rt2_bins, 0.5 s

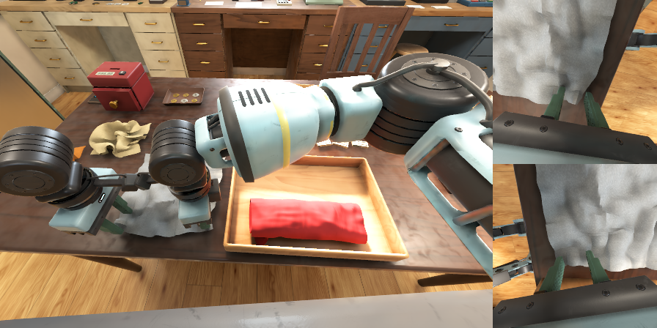R 396 83 25, 0 1 -100, 99 14 0, 40. L 391 266 27, 0 0 -100, -100 10 0, 36. Base. Head -3 52. Camera 224 -4 425, 61 -3 -79, -5 -100 0

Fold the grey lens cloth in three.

0 152 128 135 128 128 103 161 159 130 133 128 128 135 166 128 128 128 128 128
